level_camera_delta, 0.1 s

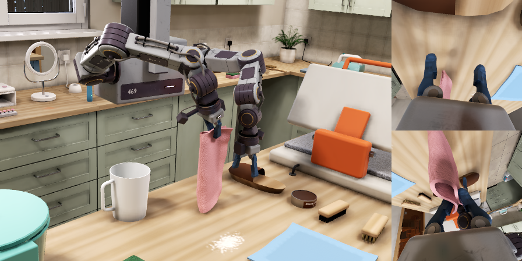R 80 425 1293, 24 90 37, -64 -14 76, 4. L 194 576 1387, 0 100 0, 64 0 -77, 72. Base. Camera 671, 2 31 95, 100 -6 0

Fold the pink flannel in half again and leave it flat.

R500500500500500500496 L500500500500500501501 B500500500
